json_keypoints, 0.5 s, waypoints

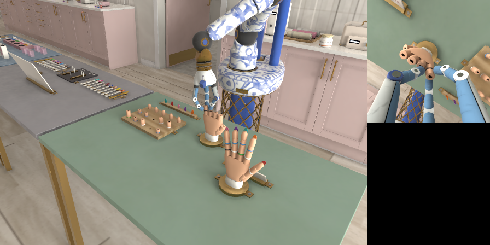R 520 -54 148, 8 14 -99, -29 -94 -16, 22, tips 0 -18 146, 17 10 146, -17 10 146. Base. Camera 1475 207 622, -82 -31 -49, -36 93 2
{"arm": {"points": [511.4, -71.0, 266.5, 526.6, -33.8, 151.5, 514.3, -73.6, 144.7], "thumb": [0.0, -17.9, 145.7], "index": [17.2, 10.1, 146.3], "middle": [-16.6, 10.1, 146.2]}, "base": [0.0, 0.0, 0.000]}

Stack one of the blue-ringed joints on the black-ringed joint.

{"arm": {"points": [511.2, -81.7, 287.2, 527.1, -42.9, 172.7, 514.2, -83.4, 165.3], "thumb": [0.0, -19.5, 146.5], "index": [17.4, 10.0, 146.8], "middle": [-17.3, 10.3, 146.2]}, "base": [-0.3, 0.0, 0.000]}
